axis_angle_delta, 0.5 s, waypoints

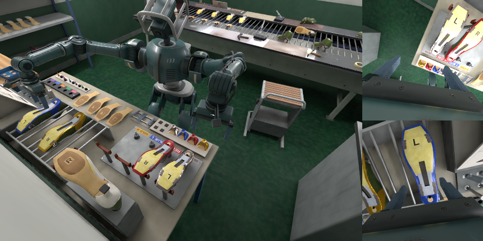R 561 -498 995, 14 -2 -99, -21 -98 -1, 84. L 534 392 1127, 0 0 -100, 0 -100 0, 110. Base. Camera 966 426 1620, -65 -22 -72, -35 94 3

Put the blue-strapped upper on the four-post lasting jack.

right position: 0.1 0.0 0.0; rotation: 0.07 -0.52 -0.85 0.1
left position: 0.1 0.1 -0.1; rotation: -0.87 0.48 -0.09 0.1
base: -0.3 -0.7 0.0
